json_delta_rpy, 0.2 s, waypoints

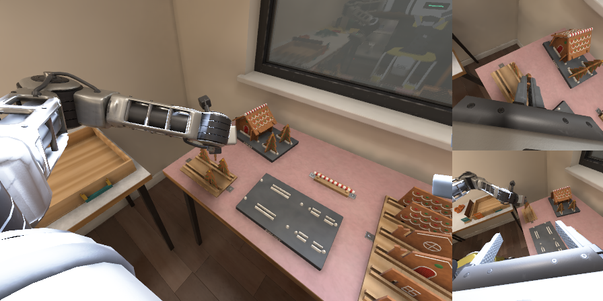R 371 -106 416, 27 83 -48, 95 -32 -4, 110. L 483 305 193, 58 41 -71, 58 -81 0, 5. Base. Camera 112 43 565, 63 38 -68, 51 -86 0

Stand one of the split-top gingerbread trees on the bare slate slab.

{"right": {"position": {"x": 0.1, "y": -0.2, "z": 0.1}}, "left": {"position": {"x": 4.8, "y": -27.5, "z": 11.2}, "rotation": {"roll": 0.0, "pitch": 0.0, "yaw": -9.7}, "grip": 0.00}}
